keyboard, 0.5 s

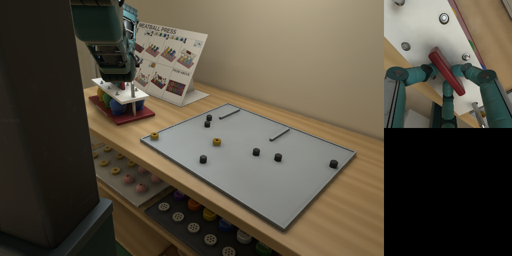R -264 354 1027, 4 100 4, 91 -2 -42, 22, tips 0 -23 150, 13 8 152, -17 10 150. Base. Camera 468, 2 47 88, 100 -3 0

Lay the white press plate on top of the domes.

> f2 z23 thumb 0 -13 4 index 29 17 9 middle -20 12 7
